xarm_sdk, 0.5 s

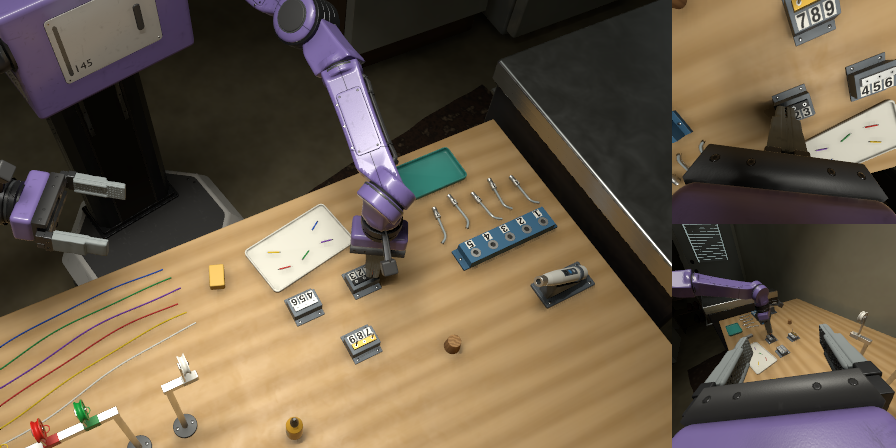R 479 -193 303, 68 72 -15, 73 -67 12, 94. L 692 166 52, 7 -7 -99, -69 -73 0, 1. Camera 1080 -311 1199, -37 36 -86, 63 78 5
right.set_servo_cartesian([478.9, -192.6, 302.9, 140.9, -78.9, 86.2])
right.set_gripper_position(850)
left.set_servo_cartesian([691.8, 165.5, 52.4, 179.9, -5.9, -43.4])
left.set_gripper_position(13)

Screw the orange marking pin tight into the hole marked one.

right.set_servo_cartesian([478.3, -192.7, 303.2, 140.7, -78.9, 86.4])
left.set_servo_cartesian([691.5, 164.9, 53.2, 180.0, -5.9, 9.3])
left.set_gripper_position(149)
